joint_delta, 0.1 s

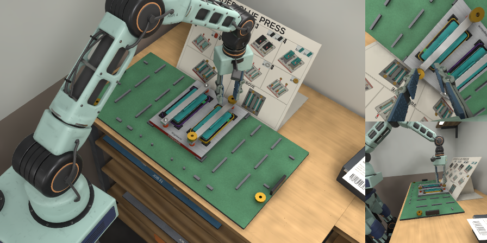R joints 5 46 -11 81 9 54 111, 600 -120 107, 0 0 -100, -77 64 0, 39. Torso joints 415. Base. Camera -250 -516 1137, 52 34 -78, 56 -83 1

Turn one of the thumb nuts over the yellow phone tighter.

R514428522632481440394500 B500500500
